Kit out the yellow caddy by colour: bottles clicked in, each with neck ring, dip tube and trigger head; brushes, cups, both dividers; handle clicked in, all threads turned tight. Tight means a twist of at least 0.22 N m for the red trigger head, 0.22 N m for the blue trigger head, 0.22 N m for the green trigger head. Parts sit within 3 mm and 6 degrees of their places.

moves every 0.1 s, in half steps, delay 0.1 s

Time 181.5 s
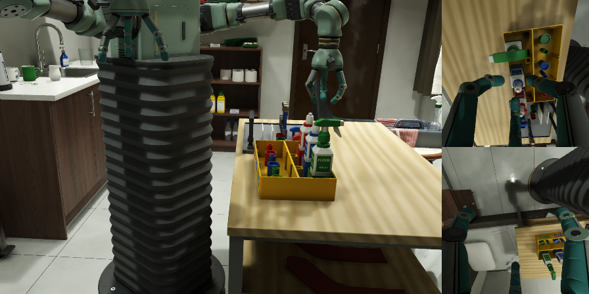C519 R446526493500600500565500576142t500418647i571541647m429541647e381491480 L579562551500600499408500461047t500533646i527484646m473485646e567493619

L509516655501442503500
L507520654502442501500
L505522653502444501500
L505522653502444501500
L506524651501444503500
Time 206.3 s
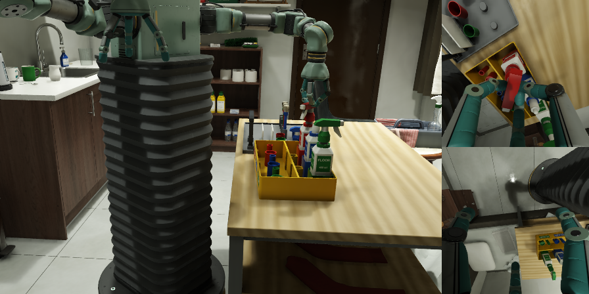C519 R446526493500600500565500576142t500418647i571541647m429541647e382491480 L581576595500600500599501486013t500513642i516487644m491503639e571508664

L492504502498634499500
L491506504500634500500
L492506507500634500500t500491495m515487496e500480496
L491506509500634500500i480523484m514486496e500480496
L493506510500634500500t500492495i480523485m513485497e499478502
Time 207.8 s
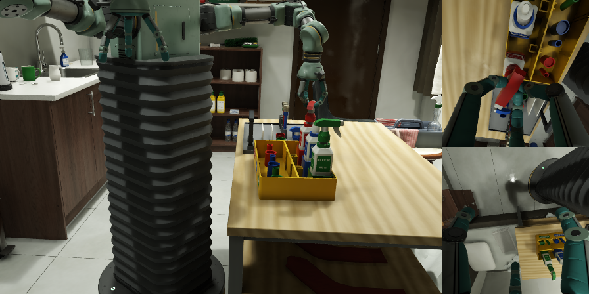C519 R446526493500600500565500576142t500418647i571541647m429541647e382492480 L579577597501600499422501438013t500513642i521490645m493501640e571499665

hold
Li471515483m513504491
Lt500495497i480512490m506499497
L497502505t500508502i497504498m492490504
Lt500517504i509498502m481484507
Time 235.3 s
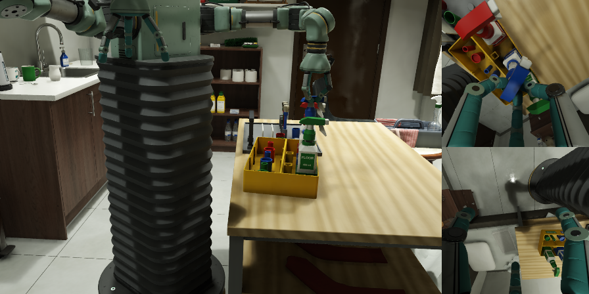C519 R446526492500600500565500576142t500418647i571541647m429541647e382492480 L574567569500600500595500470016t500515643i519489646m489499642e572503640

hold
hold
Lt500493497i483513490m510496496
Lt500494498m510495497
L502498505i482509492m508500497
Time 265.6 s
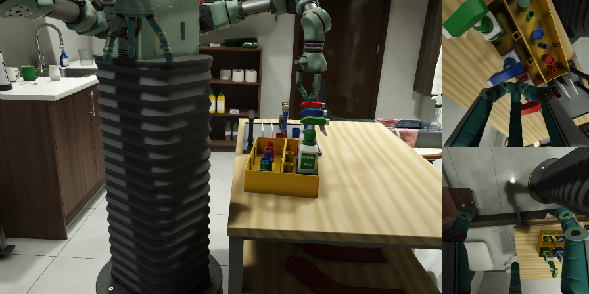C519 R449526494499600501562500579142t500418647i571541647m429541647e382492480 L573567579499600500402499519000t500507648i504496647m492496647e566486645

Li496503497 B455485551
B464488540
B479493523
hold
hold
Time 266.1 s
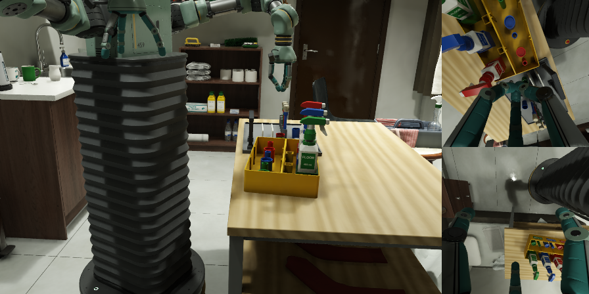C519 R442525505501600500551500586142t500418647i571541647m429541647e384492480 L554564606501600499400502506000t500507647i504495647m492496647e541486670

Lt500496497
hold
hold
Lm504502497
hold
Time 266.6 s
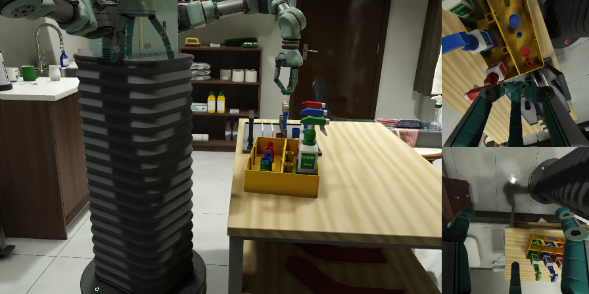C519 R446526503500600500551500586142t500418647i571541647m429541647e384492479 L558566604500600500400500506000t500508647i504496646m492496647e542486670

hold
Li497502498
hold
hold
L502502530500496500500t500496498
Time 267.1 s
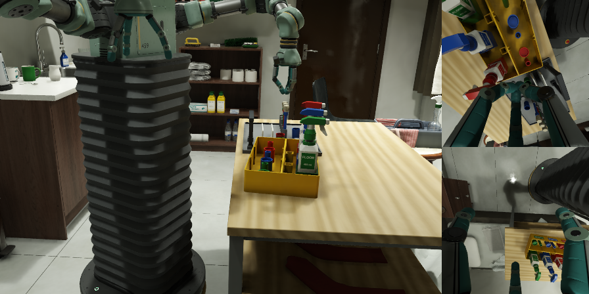C519 R446526503500600500551500586142t500418647i571541647m429541647e384492479 L558566603500600500400500506000t500507647i504495646m491496646e542486670

L504508564498494499500t500500499i500500499m501500499
L513518602500488500500t500510500i509495501m493496500
L520526627500486500500t500519500i518490501m487492500
L526532644500482500500t500518500i518490501m486491501
L527534651500482500500i512494500
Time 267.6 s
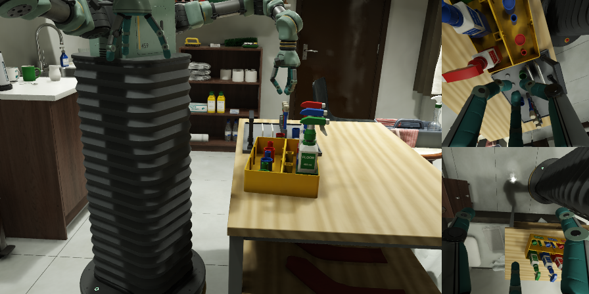C519 R445526503500600500551500586142t500418647i571541647m429541647e384492479 L560569620500600500400500499023t500521647i515489647m483492646e540488682

L528534654500480500500t500503500m496497500
L524534652500482500500i502500500e455540612
L524532652500482500500e452546604
L524532652500482500500i500501500e448542595
L524532652500480500500e446542587
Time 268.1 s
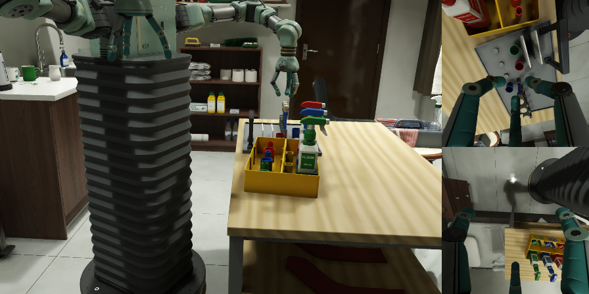C519 R446526503500600500551500586142t500418647i571541647m429541647e384492479 L566577653500600499401500485038t500527647i523486647m477487646e531496708

L524534652501480498500t500499500i499501500e448540574
L523534649503482499500
L524528643503482499500
L519526624502486501500
L515520597500488500500
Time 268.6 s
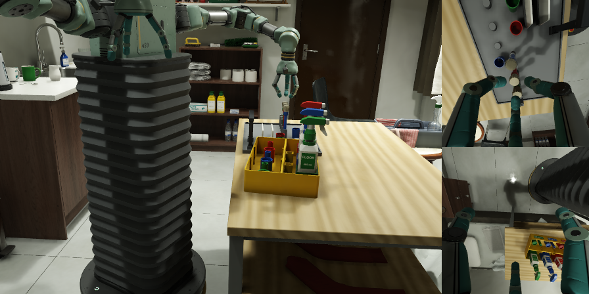C519 R446526504500600500551500586142t500418647i571541647m429541647e384491479 L572585686500600500404500471036t500526647i522487647m477487646e519503725

L507510558
L504502527501496498500
L499498506
hold
hold
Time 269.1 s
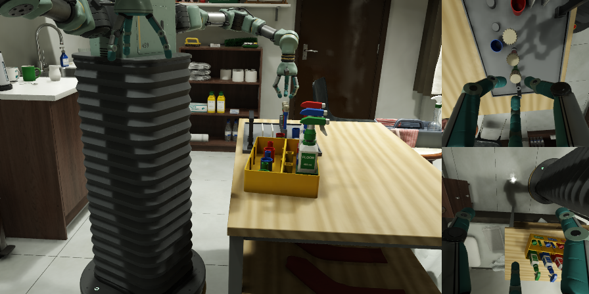C519 R446526503500600500551500586142t500418647i571541647m429541647e384491479 L573587696500600500406500467036t500526647i522487647m477487646e515505729

hold
R497498501
L496496498
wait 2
L496496498
hold
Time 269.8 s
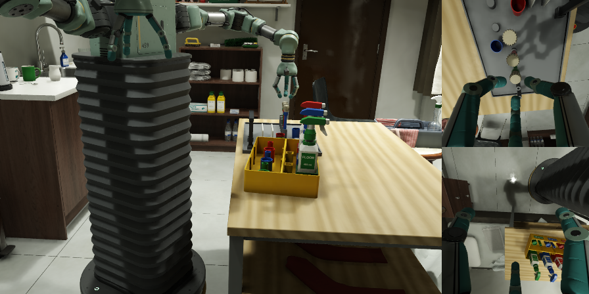C519 R446526503500600500551500586142t500418647i571541647m429541647e384491479 L573587695500600500405500467036t500526647i522487647m477487646e515505729

hold
hold
L498516499
L496534498
L496554498
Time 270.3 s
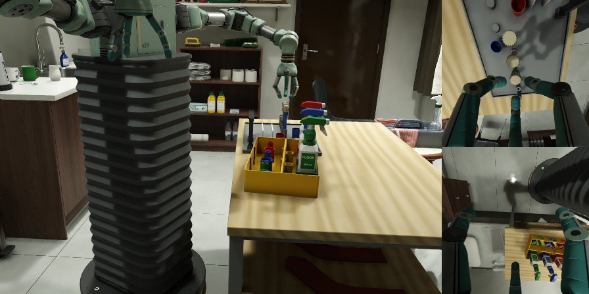C519 R446526503500600500551500586142t500418647i571541647m429541647e384491479 L573588695500600500405500467036t500526647i522487647m477487646e515505729

L496560498
L498562499
L497554501t500496500i496503500m503502500
L497536501t500495500m504502500
L497518501t500495500i495503500m504502500
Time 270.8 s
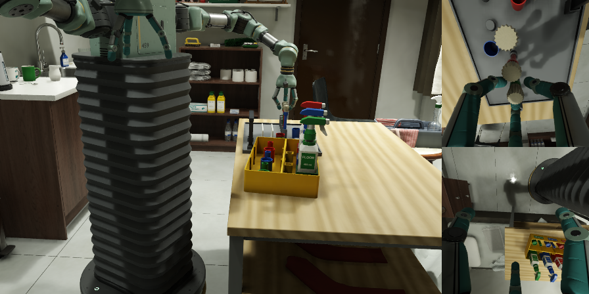C519 R446526503500600500551500586142t500418647i571541647m429541647e384491479 L573601695500600500405500467033t500524647i521488647m478488646e518508726

Lt500495500i495503500m504502500
L496500498t500495500i495503500m504502500
L498500499t500495500i495503500m504502500
Lt500495500i495503500m504502500
Lt500499500i499501500m502501500
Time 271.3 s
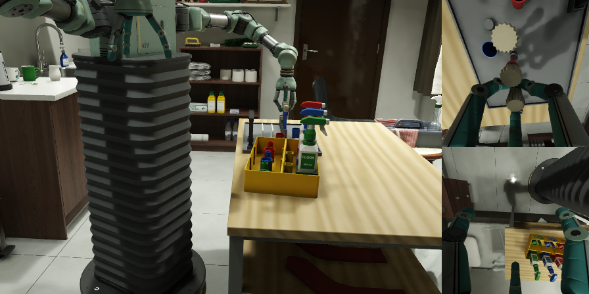C519 R446526503500600500551500586142t500418647i571541647m429541647e384491479 L573603695500600500406500467019t500517647i514492647m484491647e519509725

Lt500495497i492505495m508504496
Lt500489494i484509490m515509491
Lt500484491i479512486m520512487
L497498501i480511487m519511488
L496492500
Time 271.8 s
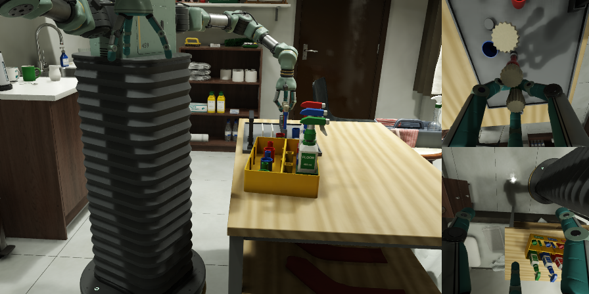C519 R446526503500600500551500586142t500418647i571541647m429541647e384491479 L573604695500600500405500467015t500515646i512493646m485492646e519509725

L496468500i481511488
L497436501
L496398498
L494374494
L484364484
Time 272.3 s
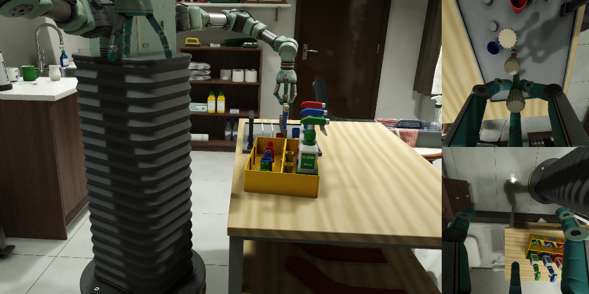C519 R446526503500600500551500586142t500418647i571541647m429541647e384491479 L573592695500600500405500467015t500515646i512493646m485491646e517507728

L470368468
L445394438
L425424411
L413464389e517484482
L416494374e535476465
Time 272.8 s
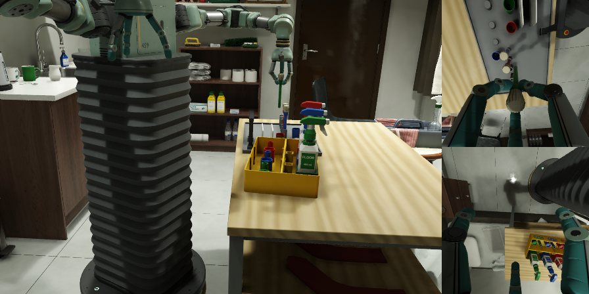C519 R446526504500600500551500586142t500418647i571541647m429541647e384491479 L563570683501600500406501467015t500515646i512493646m485491646e512504732

L429512363499500502500e559474441
L442518357e572476423
L452518351e582476399
L458520347
L462520347
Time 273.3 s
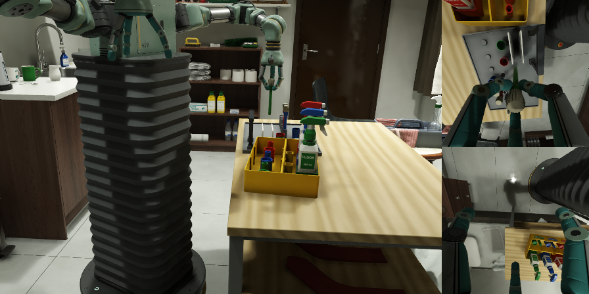C519 R446526503500600500551500586142t500418647i571541647m429541647e384491479 L550572653500600500405500467015t500515646i512493646m485491646e524499720

L467518348
L469518349
L471520348
L474520347
L477520346
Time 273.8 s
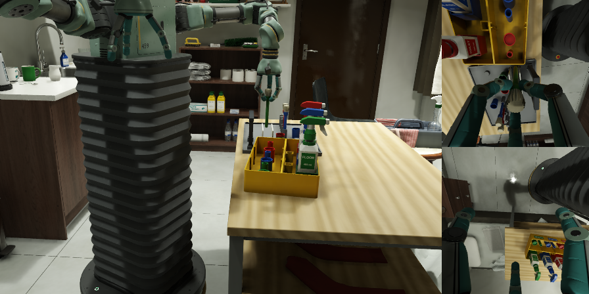C519 R446526503500600500551500586142t500418647i571541647m429541647e384492479 L544577620500600500406500467015t500515646i512493646m485491646e539498690

L479518347
L479518347
L479518347t500486493i481510488m518512489
L479518347
L480518348
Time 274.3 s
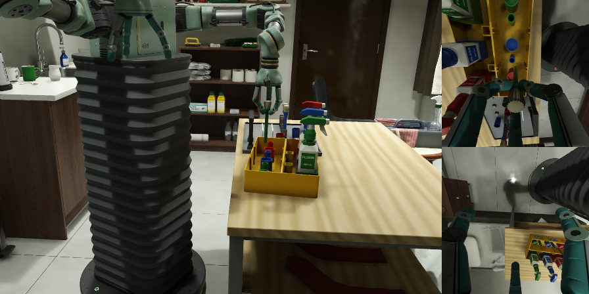C519 R446526503500600500551500586142t500418647i571541647m429541647e384492479 L540582586500600500406500467015t500515646i512493646m485492646e544502657

L484518354498498499500
L487514374
L488510400
L493506442
hold
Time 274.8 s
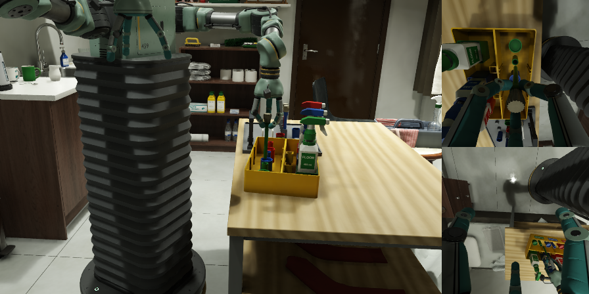C519 R446526503500600500551500586142t500418647i571541647m429541647e384492479 L537586557500600500406500466015t500515646i512493646m485492646e537507627

L498498499
hold
hold
hold
hold
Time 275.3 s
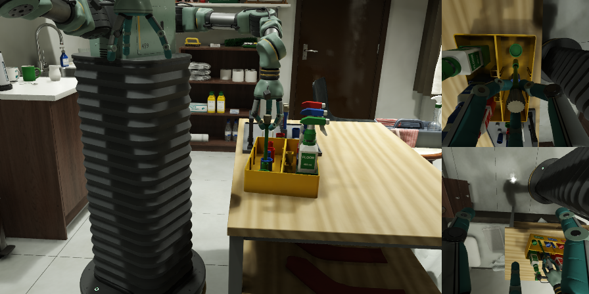C519 R446526503500600500551500586142t500418647i571541647m429541647e384492479 L537586555500600500406500466015t500515646i512493646m485492646e536508624

L500498504
hold
hold
hold
hold
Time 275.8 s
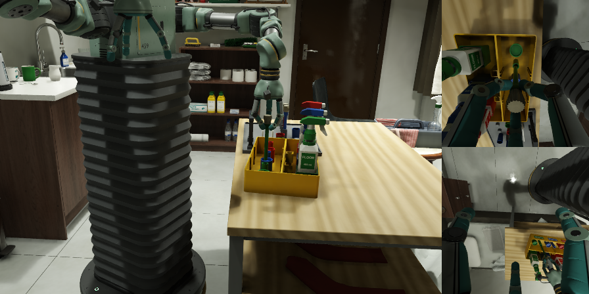C519 R446526503500600500551500586142t500418647i571541647m429541647e384492479 L537586555500600500406500466015t500515646i512493646m485492646e536508624

hold
L497510501
L496524500502500501500
L496544500
L499556502
L501564503
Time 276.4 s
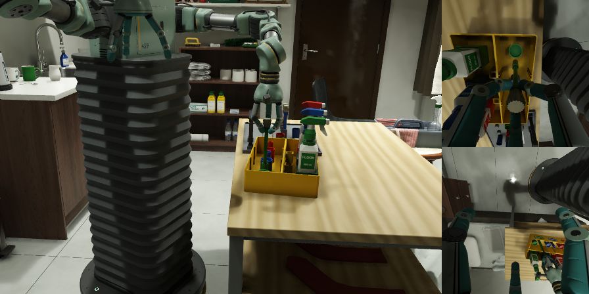C519 R446526503500600500551500586142t500418647i571541647m429541647e384492479 L537590555500600501406500466015t500515646i512493646m485492646e535510623

L498566504
L498556504
L498542504
L498524504
hold
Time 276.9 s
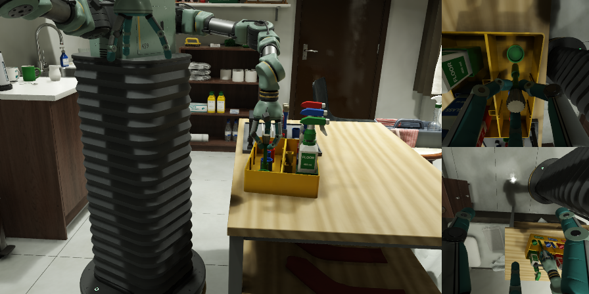C519 R446526503500600500551500586142t500418647i571541647m429541647e384492479 L537603555499600501406500466015t500515646i512493646m485492646e534519621

hold
hold
Lt500489495i486508492m514509492
L501494503t500496499i495503498m505503498
Lt500501500i501500500m499500500
L501488503t500502500i502499500m498499500
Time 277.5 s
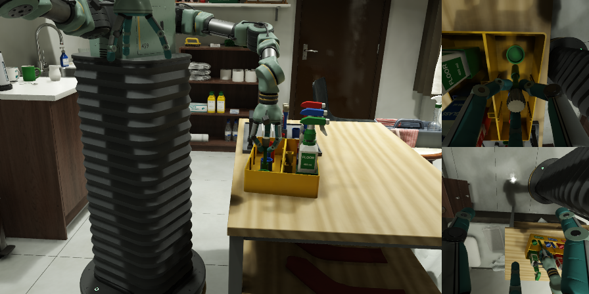C519 R446526503500600500551500586142t500418647i571541647m429541647e384492479 L537604555500600501406500466016t500516646i513493646m484492646e534520621

L498464504t500503499i502498499m498499499
L498430504t500504499i503498499m497498499
L499392506t500507500i508495500m494496500
L500368512500498500500m496497501
L506360531500494500500t500504501m497498501
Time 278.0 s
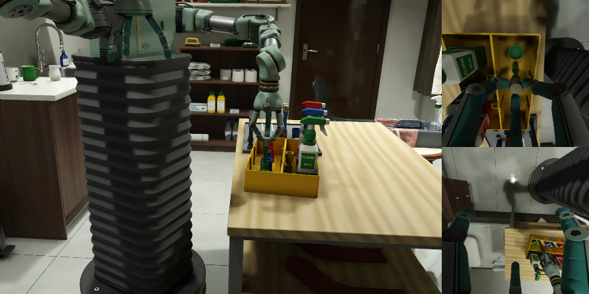C519 R446526503500600500551500586142t500418647i571541647m429541647e384492479 L537592555500600500406500466030t500523646i519489646m479488646e535513622

L513368555500488500500
L527400592500480500500
L537438625500474500500
L542480648502468501500e534490639
L544506658502466501500
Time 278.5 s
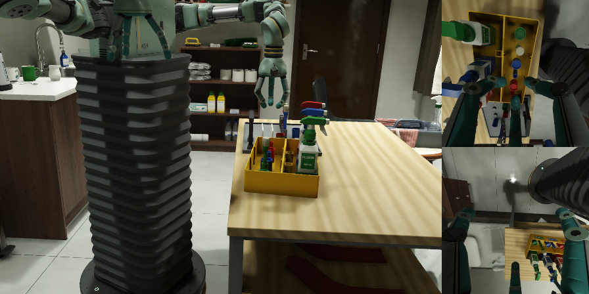C519 R445526503500600500551500586142t500418647i571541647m429541647e384492479 L542570571500600500411500455035t500525647i522487646m478487646e540496638

L545520659502466501500
L545524659500466500500
L544526658500466500500
L544526658500466500500
L545526656500466500500
